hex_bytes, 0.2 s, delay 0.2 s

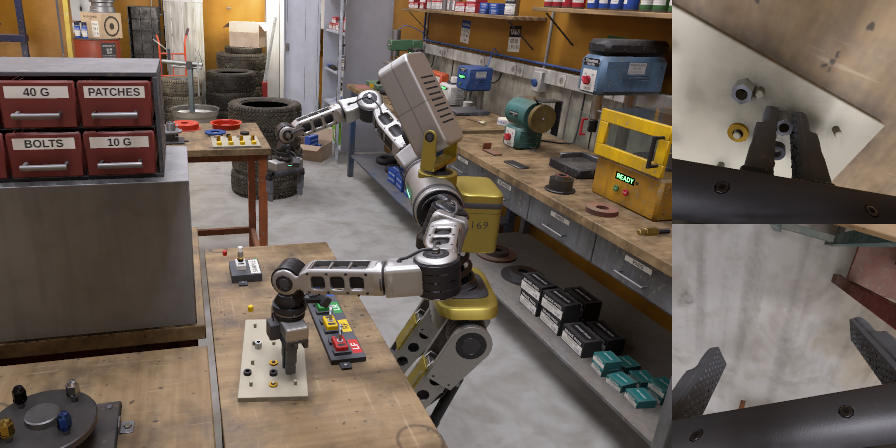R -147 625 1860, 0 100 0, -76 0 -65, 110. L -73 730 1042, 0 100 0, 37 0 -93, 13. Base. Camera 757, 1 36 93, 100 -4 0

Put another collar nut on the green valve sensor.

8008008008008008000008B46FC6EC8027F86D3FFF800800800
